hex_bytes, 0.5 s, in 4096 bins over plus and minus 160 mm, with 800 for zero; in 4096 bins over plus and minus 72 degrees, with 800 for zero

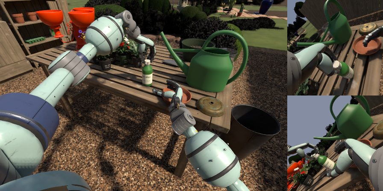R 84 349 504, -64 7 76, 76 -4 65, 77, tips 15 1 125, 21 93 126, 4 94 125, -12 94 122. L 17 288 661, 1 100 0, -94 1 -35, 24, tips 15 -28 124, 21 -67 125, 4 -67 125, -12 -62 122. Camera 1202, 0 62 78, 100 1 0

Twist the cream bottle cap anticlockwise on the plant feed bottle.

80080080080080080030B80080080080080080080080080080080080081D7FF7757FC80283AE6D80182180C7FD7F3800800800800800800800
